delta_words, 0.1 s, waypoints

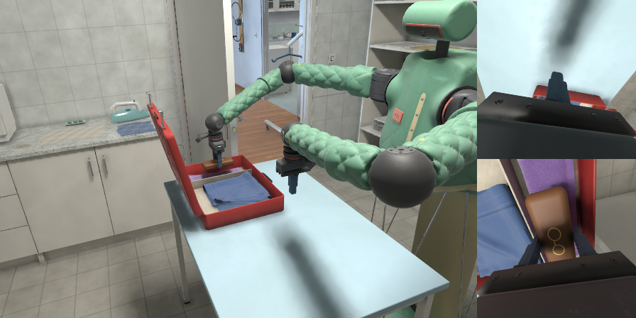R -135 714 1563, 1 100 0, -36 0 93, 59. L 165 605 1065, 0 100 0, -93 0 -36, 0. Base. Camera 808, -2 41 91, 100 4 0

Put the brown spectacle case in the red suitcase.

R left 4 down 44 tipaway 0 close 6 L right 1 tipaway 0 open 1 B500500500
